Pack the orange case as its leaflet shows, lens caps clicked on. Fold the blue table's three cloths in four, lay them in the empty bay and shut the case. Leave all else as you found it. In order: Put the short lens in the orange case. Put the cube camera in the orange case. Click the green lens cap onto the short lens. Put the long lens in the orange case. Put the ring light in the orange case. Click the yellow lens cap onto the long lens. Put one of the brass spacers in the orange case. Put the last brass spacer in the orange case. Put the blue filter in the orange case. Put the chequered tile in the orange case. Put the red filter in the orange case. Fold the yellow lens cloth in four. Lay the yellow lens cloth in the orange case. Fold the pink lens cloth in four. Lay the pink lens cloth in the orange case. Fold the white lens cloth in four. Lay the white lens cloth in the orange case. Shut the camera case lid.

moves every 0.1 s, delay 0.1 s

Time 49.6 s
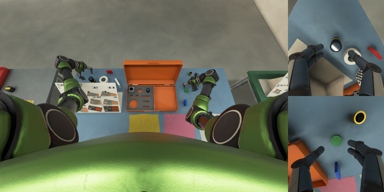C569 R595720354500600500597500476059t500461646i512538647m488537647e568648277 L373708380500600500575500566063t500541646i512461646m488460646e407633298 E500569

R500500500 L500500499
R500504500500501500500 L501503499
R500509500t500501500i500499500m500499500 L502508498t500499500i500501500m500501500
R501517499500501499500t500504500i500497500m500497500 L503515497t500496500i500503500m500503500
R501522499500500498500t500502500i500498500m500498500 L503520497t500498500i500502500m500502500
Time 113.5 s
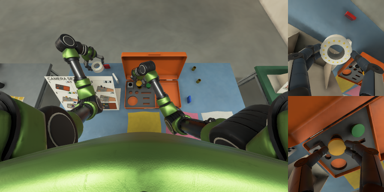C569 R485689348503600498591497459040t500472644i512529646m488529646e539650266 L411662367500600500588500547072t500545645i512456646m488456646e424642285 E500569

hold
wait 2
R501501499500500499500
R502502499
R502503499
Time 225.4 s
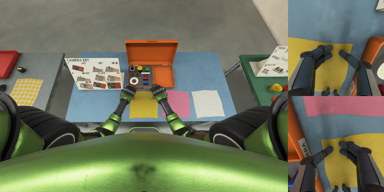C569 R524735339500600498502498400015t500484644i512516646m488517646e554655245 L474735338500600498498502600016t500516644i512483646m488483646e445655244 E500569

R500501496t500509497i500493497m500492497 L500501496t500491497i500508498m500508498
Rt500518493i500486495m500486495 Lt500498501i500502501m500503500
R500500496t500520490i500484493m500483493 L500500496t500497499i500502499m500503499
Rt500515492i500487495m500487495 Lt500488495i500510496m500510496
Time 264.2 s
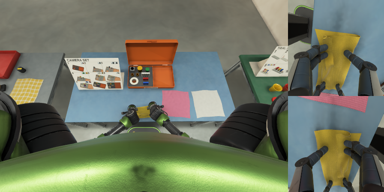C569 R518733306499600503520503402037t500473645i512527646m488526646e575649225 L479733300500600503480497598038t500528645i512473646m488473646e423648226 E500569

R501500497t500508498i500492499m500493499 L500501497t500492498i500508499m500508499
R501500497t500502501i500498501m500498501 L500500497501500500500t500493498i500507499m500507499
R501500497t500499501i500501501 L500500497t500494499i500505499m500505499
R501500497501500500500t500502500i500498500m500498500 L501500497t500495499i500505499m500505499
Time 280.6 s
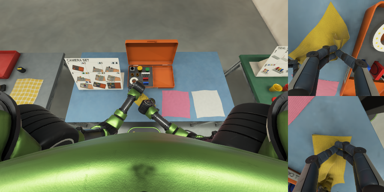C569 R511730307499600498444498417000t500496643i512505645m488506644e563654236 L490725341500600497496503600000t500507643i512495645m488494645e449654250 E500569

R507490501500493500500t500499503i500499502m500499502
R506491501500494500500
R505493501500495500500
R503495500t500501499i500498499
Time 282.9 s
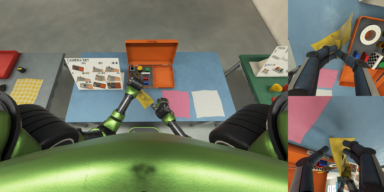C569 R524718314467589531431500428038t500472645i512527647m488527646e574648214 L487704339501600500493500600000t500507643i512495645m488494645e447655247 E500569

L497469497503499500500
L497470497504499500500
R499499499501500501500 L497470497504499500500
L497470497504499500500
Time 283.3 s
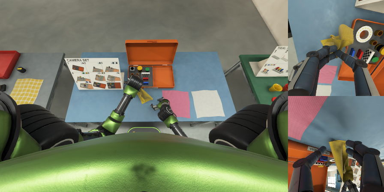C569 R526716318462585537431500428049t500466645i512533647m488533646e576645213 L488693342501600503492497600000t500507643i512495645m488494645e447653249 E500569

L497469497504499500500
L498469496505499500500
L498469496505499500500
L498470496505499500500
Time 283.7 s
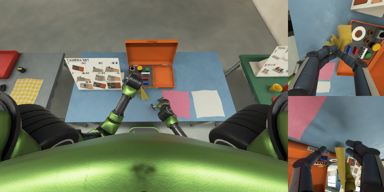C569 R524718314462585537431500428049t500466645i512533647m488533646e575646209 L486685338501600508491492599000t500507643i512495645m488494645e445655244 E500569

L497470496505499499500
L497470497505499499500
L497469497505499499500
L497469497505500500500
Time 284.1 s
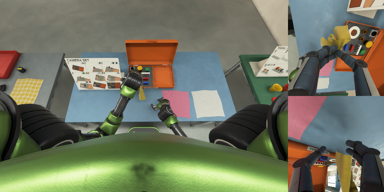C569 R525716318462585537431500428049t500466645i512533647m488533646e576645213 L486673340502599514490486598000t500507643i512495645m488494645e446653247 E500569

L497469497505500500500
L498473497505500500500
L498477497504499500500
L499485498
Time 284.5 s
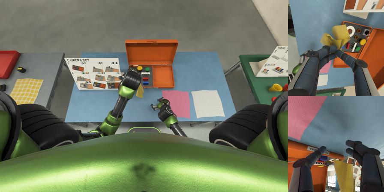C569 R525716318462585537431500428049t500466645i512533647m488533646e576645213 L486665340502598519490481598000t500507643i512495645m488494645e446653247 E500569

L499491498
hold
hold
hold
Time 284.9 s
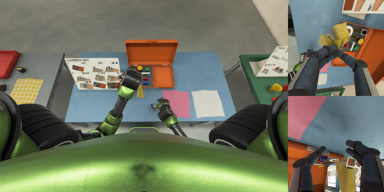C569 R525716318462585537431500428049t500466645i512533647m488533646e576645213 L485662340501598520489480597000t500507643i512495645m488494645e446653248 E500569

hold
hold
hold
hold
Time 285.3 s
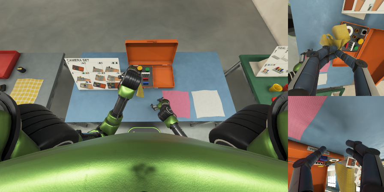C569 R525716318462585537431500428049t500466645i512533647m488533646e576645213 L485662340501598520489480597000t500507643i512495645m488494645e446653248 E500569

hold
hold
hold
hold
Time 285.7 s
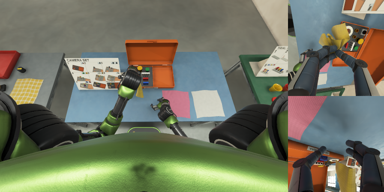C569 R525716318462585537431500428049t500466645i512533647m488533646e576645213 L485662340501598520489480597000t500507643i512495645m488494645e446653248 E500569

hold
hold
hold
hold
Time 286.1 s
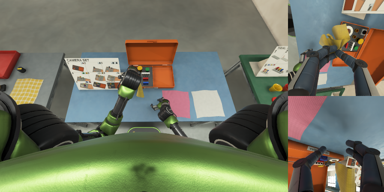C569 R525716318462585537431500428049t500466645i512533647m488533646e576645213 L485662340501598520489480597000t500507643i512495645m488494645e446653248 E500569

hold
hold
hold
hold
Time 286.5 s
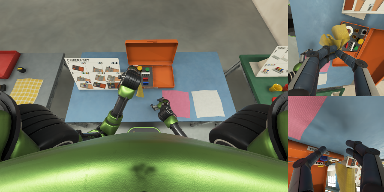C569 R525716318462585537431500428049t500466645i512533647m488533646e576645213 L485662340501598520489480597000t500507643i512495645m488494645e446653248 E500569

hold
hold
hold
hold
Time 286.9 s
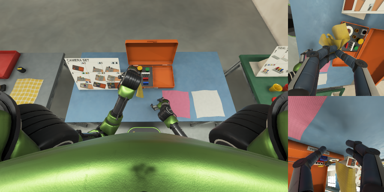C569 R525716318462585537431500428049t500466645i512533647m488533646e576645213 L485662340501598520489480597000t500507643i512495645m488494645e446653248 E500569

hold
hold
hold
hold
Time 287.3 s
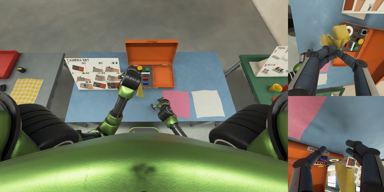C569 R525716318462585537431500428049t500466645i512533647m488533646e576645213 L485662340501598520489480597000t500507643i512495645m488494645e446653248 E500569

hold
hold
hold
hold
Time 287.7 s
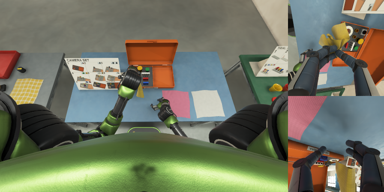C569 R525716318462585537431500428049t500466645i512533647m488533646e576645213 L485662340501598520489480597000t500507643i512495645m488494645e446653248 E500569

hold
hold
hold
hold
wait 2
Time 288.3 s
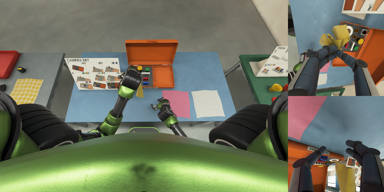C569 R525716318462585537431500428049t500466645i512533647m488533646e576645213 L485662340501598520489480597000t500507643i512495645m488494645e446653248 E500569

hold
hold
hold
hold
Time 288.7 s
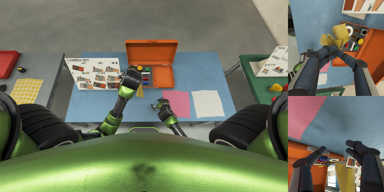C569 R525716318462585537431500428049t500466645i512533647m488533646e576645213 L485662340501598520489480597000t500507643i512495645m488494645e446653248 E500569

hold
hold
hold
hold
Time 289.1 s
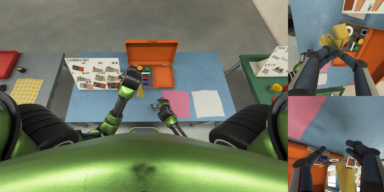C569 R525716318462585537431500428049t500466645i512533647m488533646e576645213 L485662340501598520489480597000t500507643i512495645m488494645e446653248 E500569

hold
hold
hold
hold
hold
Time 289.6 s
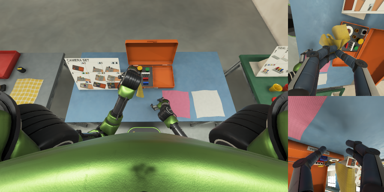C569 R525716318462585537431500428049t500466645i512533647m488533646e576645213 L485662340501598520489480597000t500507643i512495645m488494645e446653248 E500569

hold
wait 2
R502499502499504501500
R504498505497508501500
R507496510495515502500
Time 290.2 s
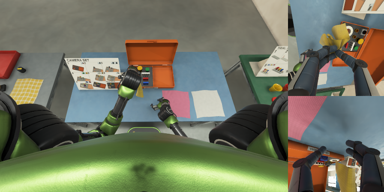C569 R526716318462585537429499430049t500466645i512533647m488533646e575645213 L485662340501598520489480597000t500507643i512495645m488494645e446653248 E500569

R509494514494520503500
R510493517493523503500
R511494517492525503500
R510493518491525503500
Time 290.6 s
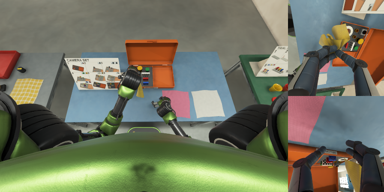C569 R529715322467586539417493445050t500466645i512533647m488533646e573646216 L485662340501598520489480597000t500507643i512495645m488494645e446653248 E500569

R510494517491525503500
R510494517491525503500
R509494517492525503500
R509494517492525503500
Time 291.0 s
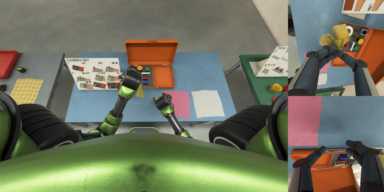C569 R531714325474589538406486470050t500466645i512533647m488533646e567651220 L484664336501598520489480597000t500507643i512495645m488494645e445655244 E500569

R508494517492525503500
R508495516492525504500
R507495516492526504500
R507495516493526505500
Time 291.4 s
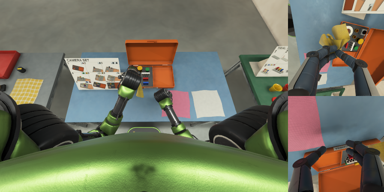C569 R534713330481591537402480498050t500466645i512533647m488533646e562653229 L484664336501598520489480597000t500507643i512495645m488494645e445655244 E500569

R506495515494525506500
R505495515495525508500
R505496515496524509500
R504496514498524510500
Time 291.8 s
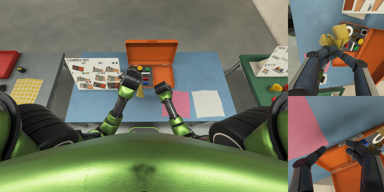C569 R536712335484592536407474526050t500466645i512533647m488533646e558654237 L484664336501598520489480597000t500507643i512495645m488494645e445655244 E500569

R504497514500524511500
R503497513501524512500
R503497513502524512500
R502497512501524513500
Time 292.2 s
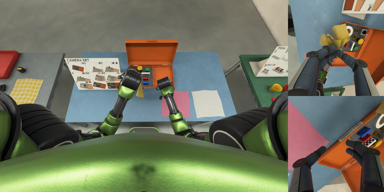C569 R537711340483590539421464549050t500466645i512533647m488533646e555655242 L484664336501598520489480597000t500507643i512495645m488494645e445655244 E500569

R501497512501523513500
R500498512500523513500
R500498512499523512500
R499498512498524512500
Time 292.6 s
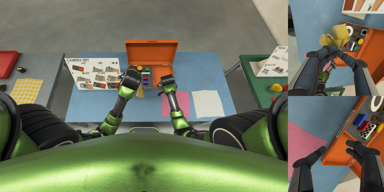C569 R537710344482587545444453568050t500466645i512533647m488533646e555655246 L484664336501598520489480597000t500507643i512495645m488494645e445655244 E500569

R498498511498524513500
R497498510497523513500
R497498510496523513500
R496498510494523512500
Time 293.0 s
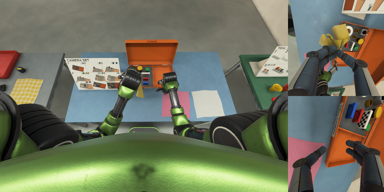C569 R537710348482586547466449579050t500466645i512533647m488533646e554654249 L484664336501598520489480597000t500507643i512495645m488494645e445655244 E500569

R496498510494522511500
R496498507495516507500
R498499503497509504500
hold
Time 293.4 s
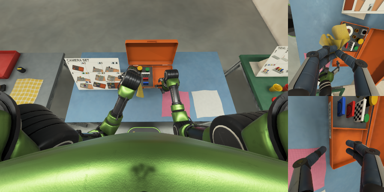C569 R536710351483587546490452587050t500466645i512533647m488533646e554654254 L484664336501598520489480597000t500507643i512495645m488494645e445655244 E500569

hold
R500499499
hold
hold
hold
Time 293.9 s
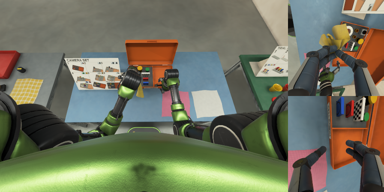C569 R536709351483587546492453588050t500466645i512533647m488533646e554654255 L484664336501598520489480597000t500507643i512495645m488494645e445655244 E500569

hold
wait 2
R498499502497507503500
R495499505494514505500
R493499508491520507500
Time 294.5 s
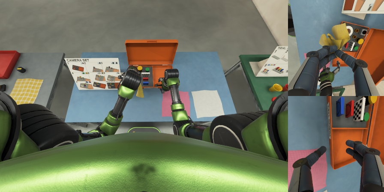C569 R535710351483587545493453588050t500466645i512533647m488533646e554654255 L484664336501598520489480597000t500507643i512495645m488494645e445655244 E500569

R492499508490522508500
R492498508489523508500
R492498507488523507500
R491498507487523506500
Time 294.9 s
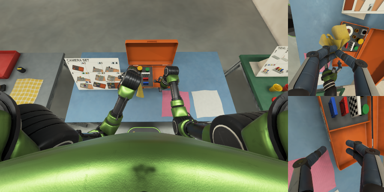C569 R533709354486591539520464591050t500466645i512533647m488533646e553652263 L484664336501598520489480597000t500507643i512495645m488494645e445655244 E500569

R490499506487523506500
R489499506487523505500
R488499506487522504500
R488499505486522503500
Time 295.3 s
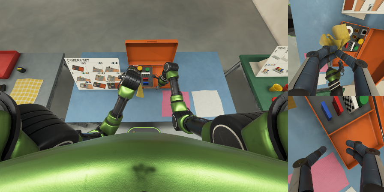C569 R530709356488595530541477588050t500466645i512533647m488533646e553651268 L484664336501598520489480597000t500507643i512495645m488494645e445655244 E500569

R488499505486522503500
R487499504486523502500
R486499504486523501500
R485499503485522500500
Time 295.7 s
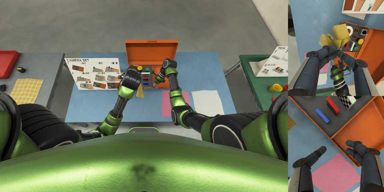C569 R527709357492598518562491578050t500466645i512533647m488533646e552649275 L484664336501598520489480597000t500507643i512495645m488494645e445655243 E500569

R484500503485522499500
R482500502485521498500
R480500502484521497500
R479500501484520496500
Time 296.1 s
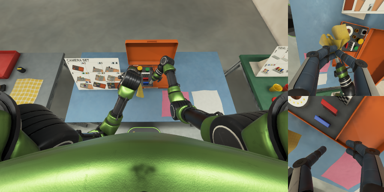C569 R522710358495600504579502561050t500466645i512533647m488533646e550646282 L484664336501598520489480597000t500507643i512495645m488494645e445655243 E500569

R478500501483520496500
R477500501483519495500
R476500500482519494500
R475500500482519493500
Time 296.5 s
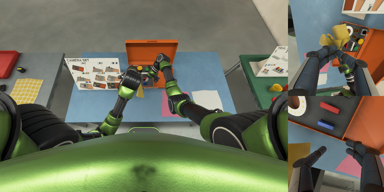C569 R515710358499599486590507542050t500466645i512533647m488533646e547642289 L484664336501598520489480597000t500507643i512495645m488494645e445655243 E500569

R474501499482518493500
R473501499483518493500
R472502498483518493500
R472502496487516494500
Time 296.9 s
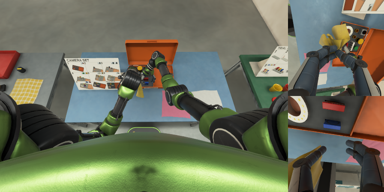C569 R508711358502594467597506522050t500466645i512533647m488533646e542635299 L484664336501598520489480597000t500507643i512495645m488494645e445655243 E500569

R474503495490514495500
R478503494494510496500
R484502495497507497500
R491501497
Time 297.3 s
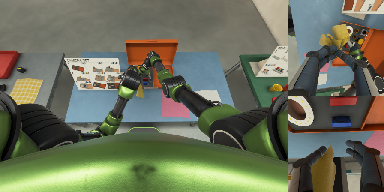C569 R499712357501589454600502506050t500466645i512533647m488533646e538627307 L484664336501598520489480597000t500507643i512495645m488494645e445655243 E500569

hold
hold
R500499498500500500500
hold
R500499498
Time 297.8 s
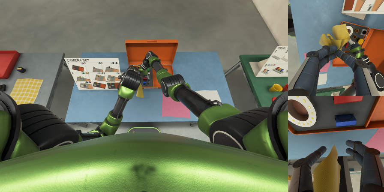C569 R497712356501588453600500502050t500466645i512533647m488533646e536626307 L484664336501598520489480597000t500507643i512495645m488494645e445655243 E500569

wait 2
R500500497
R500501496
R500502493500499500500i500499500m500499500
R499502490501498500500i500499500m500500501
R499503489t500504500i500497500m500497500
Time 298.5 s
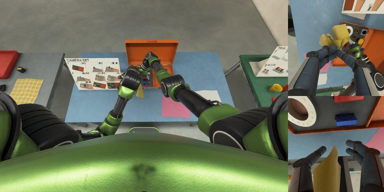C569 R497713356501588453600500503049t500466645i512533647m488533646e536627307 L484664336501598520489480597000t500507643i512495645m488494645e445655243 E500569

R499503488501498500500t500502500i500498500m500498500
R499503488t500503500i500497500m500497500
R499503488501499500500t500500501i500499500m500499500
R499503488t500504500i500497500m500497500
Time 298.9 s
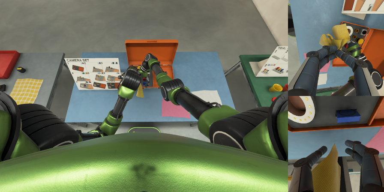C569 R496714353502589454600500505045t500469645i512531647m488531647e537631303 L484664336501598520489480597000t500507643i512495645m488494645e445655243 E500569

R500503488t500501500i500499500m500499500
R500503488i500499500m500499500
R500503488500499500500t500501500m500499500
R500502489t500501500i500499500
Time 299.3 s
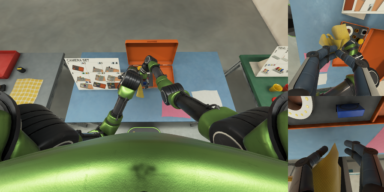C569 R496715349502589455600500505041t500470646i512529647m488529647e537634298 L484664336501598520489480597000t500507643i512495645m488494645e445655243 E500569

R501501491
hold
hold
hold
